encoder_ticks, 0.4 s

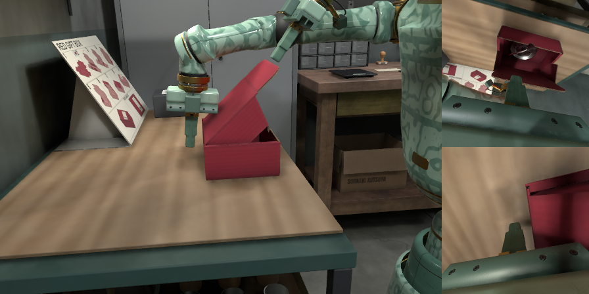R joints 100 8 -95 51 117 -97 -18, 654 -84 905, 12 -2 -99, -99 -2 -12, 0. L joints 144 -5 -106 101 121 -87 129, 454 -84 1088, 57 1 -82, -1 100 0, 0. Torso joints 264. Base. Camera 628 738 1163, -5 -95 -32, -100 7 -4
3185,2138,962,2630,3380,944,1848,0,3689,1996,846,3197,3426,1063,3514,0,264,0,0,2048

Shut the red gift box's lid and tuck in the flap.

3195,2158,958,2677,3387,937,1883,0,3663,1989,832,3184,3396,1077,3506,0,264,0,0,2048
